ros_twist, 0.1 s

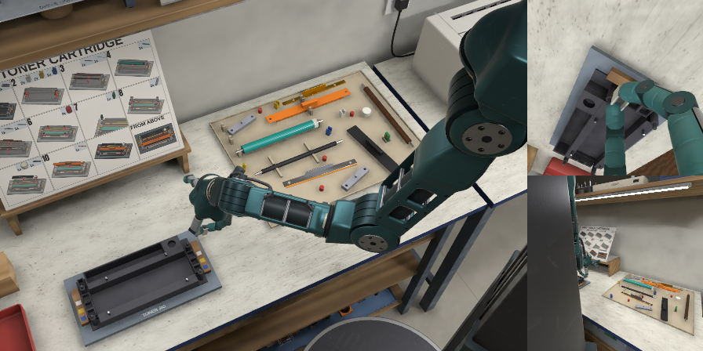R 517 124 100, 20 11 -97, -87 48 -12, 79, tips 0 -116 131, 12 7 152, -12 7 152. Base. Camera 11 634 1252, 34 -49 -80, -81 -59 3

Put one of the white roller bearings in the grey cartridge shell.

twist: {linear: {x: 0.020, y: 0.101, z: -0.034}, angular: {x: 0.00, y: 0.00, z: 0.00}}
gripper: {position: 0.065}
thumb: {thumb_x: 0.000, thumb_y: 0.000, thumb_z: 0.000}
index: {index_x: 0.000, index_y: 0.000, index_z: 0.000}
middle: {middle_x: 0.000, middle_y: 0.000, middle_z: 0.000}
cmd_vel: {linear: {x: 0.000, y: 0.000}, angular: {z: 0.00}}
